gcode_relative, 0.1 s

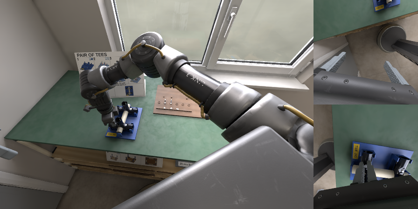R 530 30 76, 0 0 -100, 99 -17 0, 9. L 420 291 334, 0 0 -100, -87 -50 0, 110. Base. Camera 119 -32 654, 57 -27 -77, -43 -90 0

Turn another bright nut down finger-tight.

T1 G91 G1 X0.7 Y-0.1 Z0.0 A0.0 B0.1 C-12.4 S6.9
